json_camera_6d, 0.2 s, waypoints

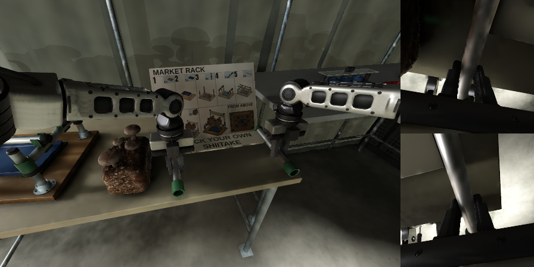R 260 66 558, 2 86 51, 98 -12 16, 21. L -74 106 504, 2 85 52, 98 -12 15, 21. Base. Camera 443, 0 -80 -60
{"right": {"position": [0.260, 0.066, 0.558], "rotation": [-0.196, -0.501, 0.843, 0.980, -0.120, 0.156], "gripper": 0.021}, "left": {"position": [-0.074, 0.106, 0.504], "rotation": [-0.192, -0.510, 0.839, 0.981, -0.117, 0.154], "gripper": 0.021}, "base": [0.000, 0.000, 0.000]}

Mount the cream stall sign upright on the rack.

{"right": {"position": [0.260, 0.034, 0.533], "rotation": [-0.195, -0.503, 0.842, 0.981, -0.118, 0.157], "gripper": 0.000}, "left": {"position": [-0.074, 0.074, 0.480], "rotation": [-0.190, -0.511, 0.838, 0.982, -0.117, 0.152], "gripper": 0.000}, "base": [0.000, 0.000, 0.000]}
